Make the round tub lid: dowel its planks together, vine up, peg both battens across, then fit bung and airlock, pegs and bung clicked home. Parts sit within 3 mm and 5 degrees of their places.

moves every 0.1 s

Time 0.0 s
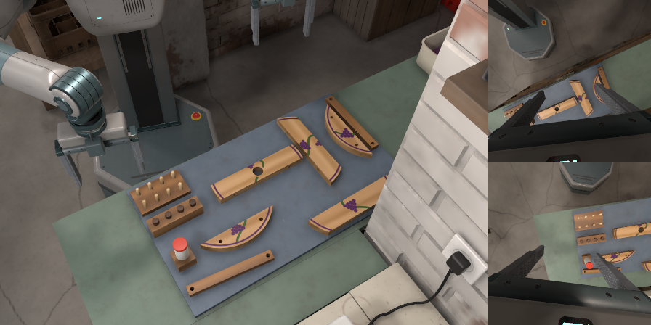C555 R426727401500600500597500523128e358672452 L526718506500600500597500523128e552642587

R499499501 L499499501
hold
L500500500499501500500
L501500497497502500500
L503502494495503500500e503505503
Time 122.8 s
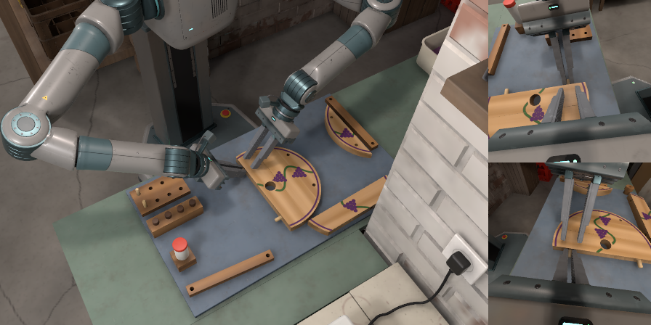C555 R499790447559571538554500416009e380711420 L505785452451582470448500585029e596713532

L501490503500501500500
R500500500500500500512 L505479507501502499500
L516471516502504496500e508472508
Re502498499 L528470528504506493505
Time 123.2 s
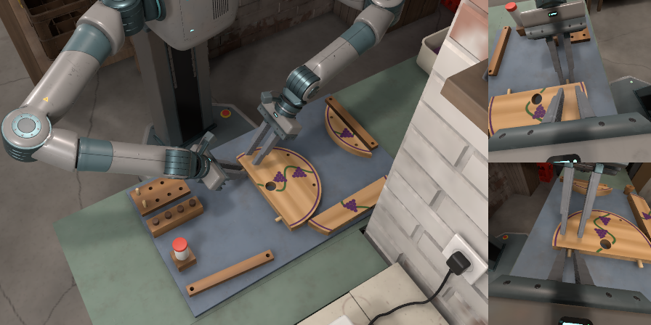C555 R499790447559571538555500416021e380711421 L507781453451582471449500586029e597709533

R499500501 L542475541506509490500
L553479550507511487507
L559482556507512486500
R501498501 L562483558507513485505
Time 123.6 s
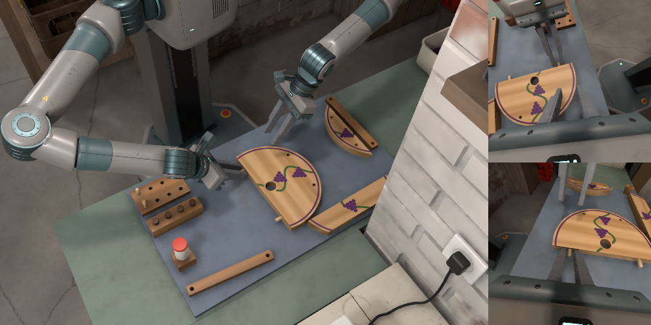C555 R499790447559571538554500416021e380710421 L522773467460590481459500591038e604697543

R502488501 L563483559507513484500
R507477501499500502500 L563483559507514483505e517471543
R518475500496500505500 L561483557506513484500e513472541
R531480499493501509506 L558484554505512484504e512474542
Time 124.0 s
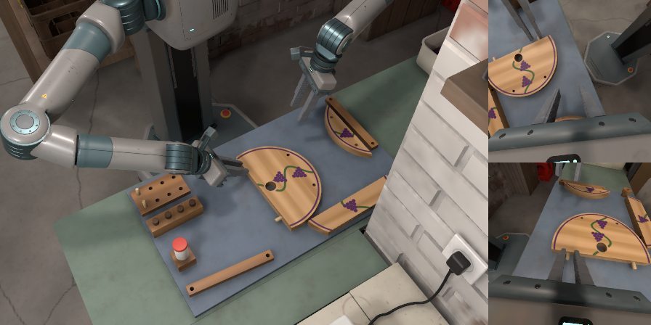C555 R501785447558573537554500416021e381708420 L542767486475596492473501596048e610688558

R550489495490501514500 L553486550504511486500e510479540
R564495491488501518511 L549488545504510487503e508483537
R574499485486501520500 L543489540503509488500e506486533
R577500480485501520509 L538490535502508489500
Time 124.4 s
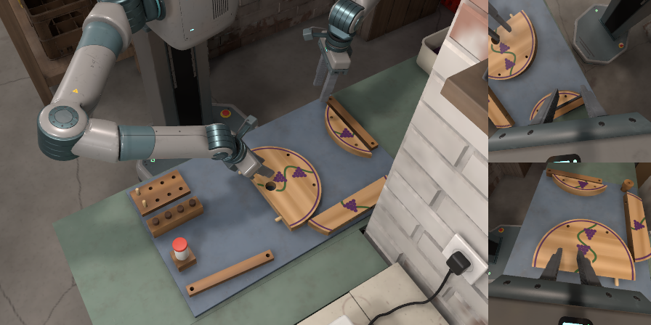C555 R519782444543586528554500416038e410699413 L559763501489599498484500599055e613682571

R577500475485502519500 L531491530502507491500
R576499472486502518508 L525492525502506493505
R573499470487501516500e608488525 L520494520501504494500
R568499469489501515506 L515495515501503495500
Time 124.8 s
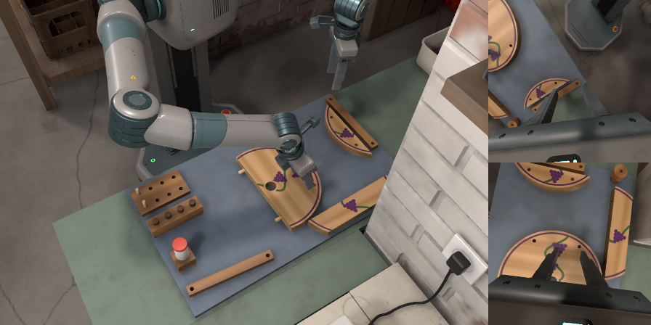C555 R544782435524596514553499415055e447692417 L568760509498600500491500600060e615679580

R561499469490501513500 L509497510
R554500470491501511505
R547500473492500509500
R540500476493500507503
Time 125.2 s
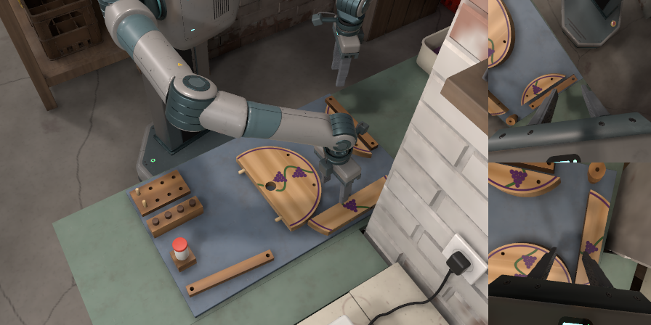C555 R564782425510599504553498415066e475693428 L571760512501600501493499600060e615679582

R533500480495500506500
R526501483496500505504
R519500487497500504500
R512501490497500502500
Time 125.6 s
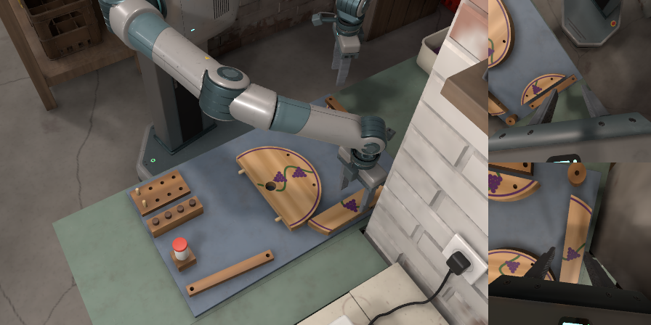C555 R574782419503600499553498415073e491698439 L571760512501600501493499600060e615679582

R506500494
hold
hold
hold
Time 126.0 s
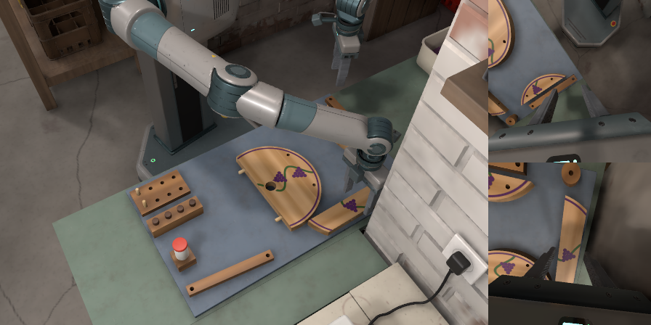C555 R576783418502600497553497415073e494699441 L571760512501600501493499600060e615679582

hold
R498499500500500500500
R498499500
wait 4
R498499501
R497498501 L498499500
R497498501
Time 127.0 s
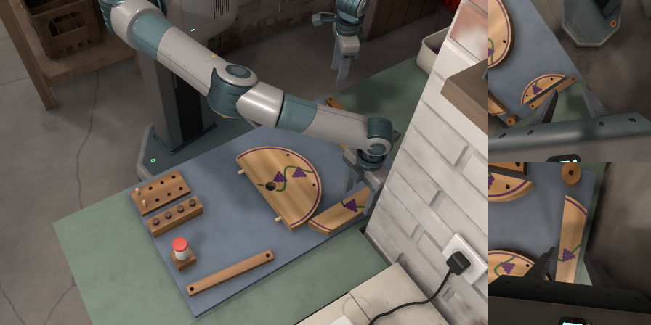C555 R576783418502600497553497415073e494699441 L571760512501600501493499600060e615679582

hold
hold
hold
R497503501 L490502486499498503500
R496508500 L480506472499495506500e496505472
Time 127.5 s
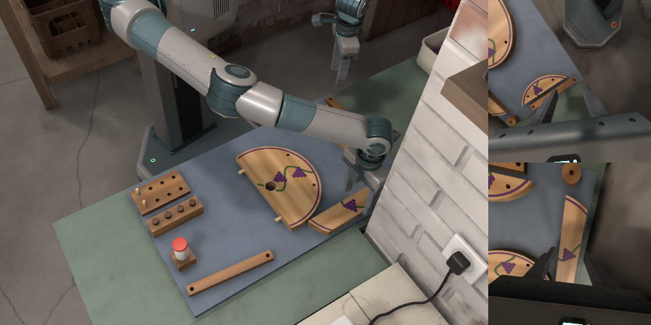C555 R576783418502600497553497415073e493699441 L569760510499600500491500600060e615679581

R496516500 L468511453499492510500e493510455
R496521499 L459514441498490513497e490516446
R497520500 L454516433497488515500e488523443
R498515501 L452517430496488516500e487527446
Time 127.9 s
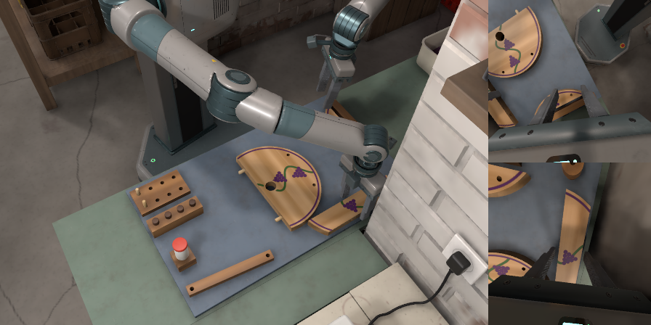C555 R575789417502600498553497415073e493702441 L557765491485599498480499598057e612683565

R499508501 L450517429495487516500e484531446
R499503501500500500472 L450516429494487516500e483533450
R498500501 L450517429493487516500e480533451
L451517429493487515496
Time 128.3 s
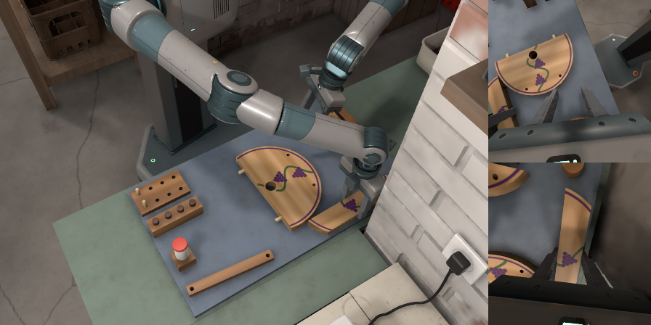C555 R575791417502600498553497415056e494704441 L541771467468594490467499594057e606692548

L453516432493488514500
L456515436493488514500
L460513442493489512500
R498497501 L464512447493490511500
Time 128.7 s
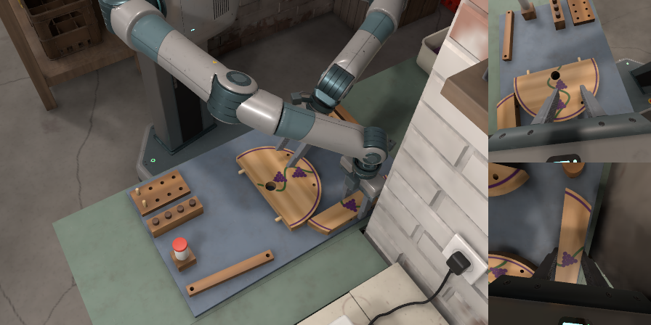C555 R575791417502600498553497415055e493703441 L527776447457588479455499589053e599703535

R499485501 L469512454493491509500
R498471500 L474512461494492508497
R492456499500503500500 L480514471495494506500
R482449497500506500500 L486516481496496504500
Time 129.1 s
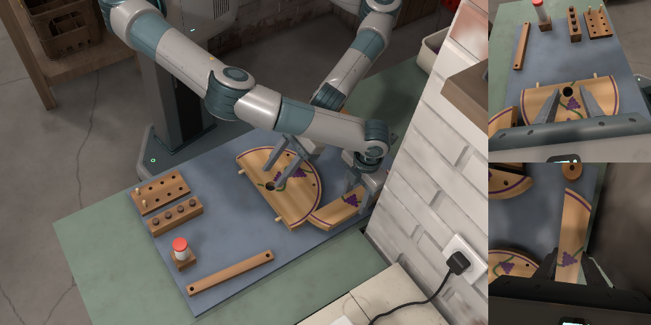C555 R574782417502600497552497414055e492699440 L519781434451582471448499585050e593711528

R464451492500513500500 L492517489
R447457488500520500500e449459469 L495515495
R432463485500525500500 L496515498500499500500e495510496
R424465483501528500500 L495516501501500500500e495508496
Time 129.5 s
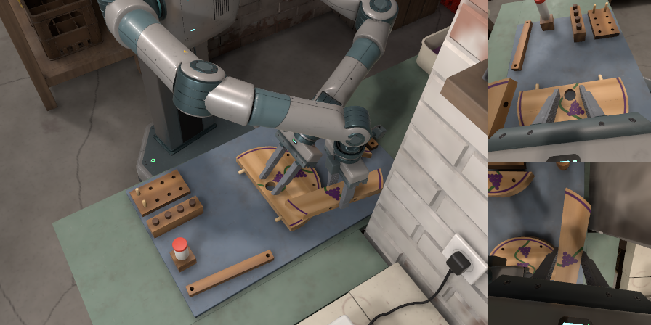C555 R558768413502600496532496405055e477685430 L517785432451581469447500585050e591715526

R419467484501530500500 L495519502502500499500e493509494
R418471484501533501500 L494524503503501499500
R418479488501536501500 L494526503
R421489493501540501500
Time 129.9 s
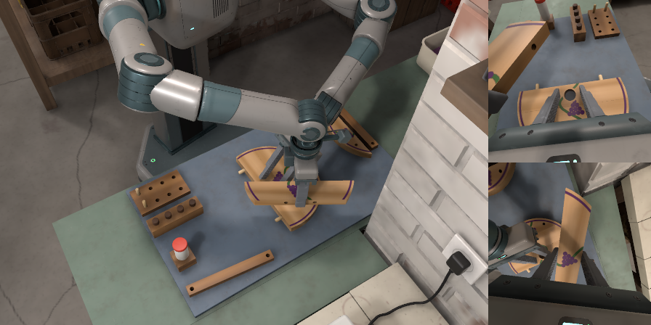C555 R531759409501600496495496400055e452673421 L517785432451581469447500585050e590715526

R427502501501542501500
R436514508501543501500
R446526516501543501500e461498495
R455535522501542501500e469509494
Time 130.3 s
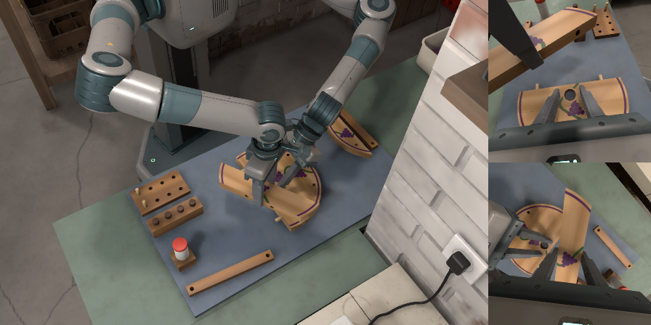C555 R511764412498600497448496414055e433670418 L517785432451581469447500585050e590715526

R465541526501540501500e477519492
R473544527501536500500e487521493
R482544522501528500500e496521494
R488542517500520500500e500524494
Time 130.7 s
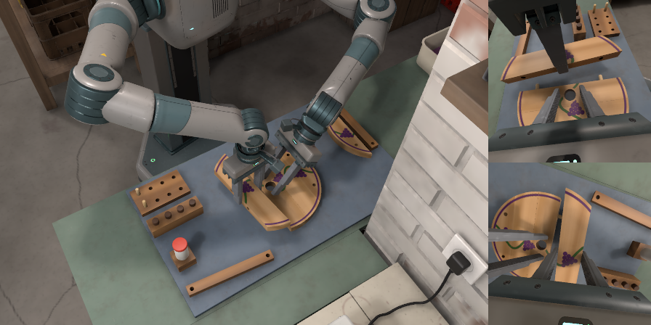C555 R502778420497600498420497440055e427676416 L517785432451581469447500585050e590715526

R494537510500512500500e500531493
R497531505
R498523501
R499516499
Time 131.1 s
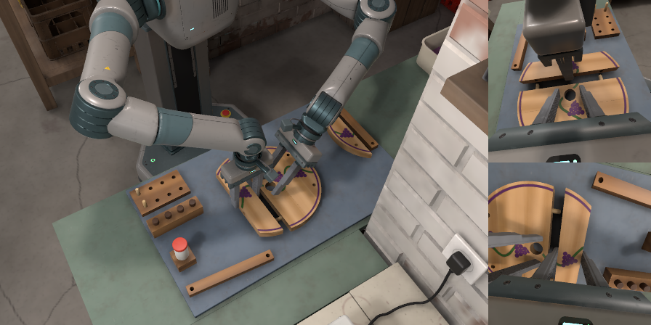C555 R501789422497600498416496447055e427684414 L517785432451581469447500585050e590715526

R499509499
hold
R500501499
hold
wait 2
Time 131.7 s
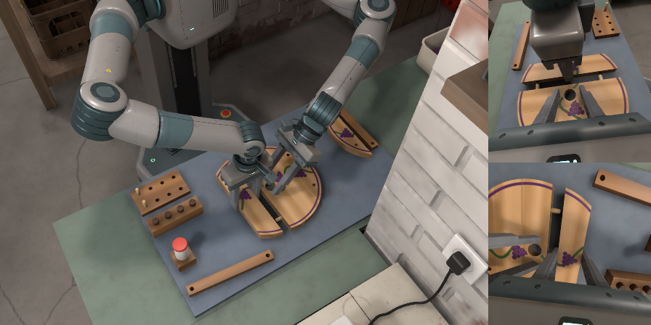C555 R501790422497600498416496447055e427686414 L517785432451581469447500585050e590715526

hold
hold
hold
R501501498
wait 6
R500501499
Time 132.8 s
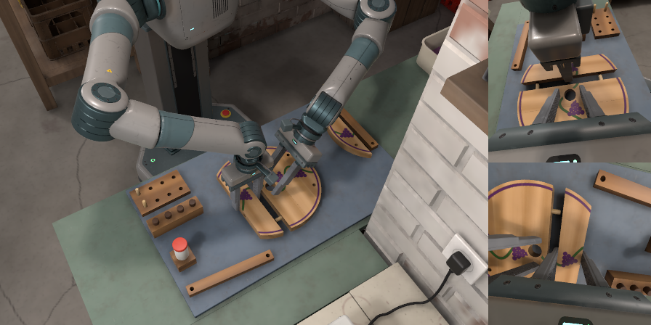C555 R502791422497600498416496447055e428686414 L517785432451581469447500585050e590715526

R501502499501500499500
R503502500
R504501501
R505500502
